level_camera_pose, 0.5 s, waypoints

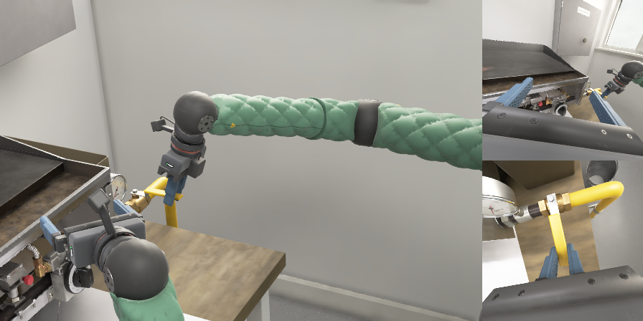R -189 846 1486, -31 95 6, 44 8 89, 18. L -283 646 1087, -51 7 86, 86 9 51, 110. Camera 1834, -2 46 89, 100 5 0
R453711622469595506544508589018 L429662522449507586586509551110

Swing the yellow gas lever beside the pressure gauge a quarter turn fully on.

R455711629469595507521500598000 L429661522449507586586509551110
